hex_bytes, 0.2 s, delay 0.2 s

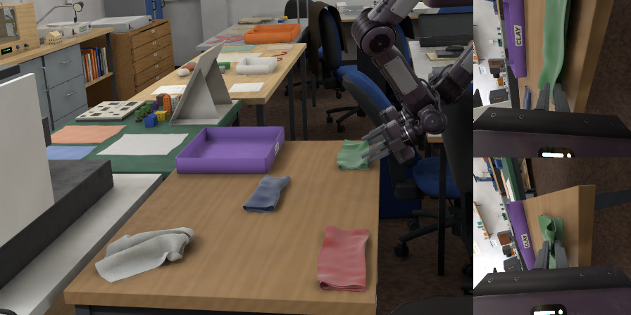R 363 595 2059, -86 48 17, 47 87 -12, 9. L 331 594 1883, -85 49 18, 47 87 -12, 9. Base. Camera 618, -2 29 96, 100 7 0

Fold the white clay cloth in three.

7FF8097AE800800800E388008087B2800800800E4E800800800
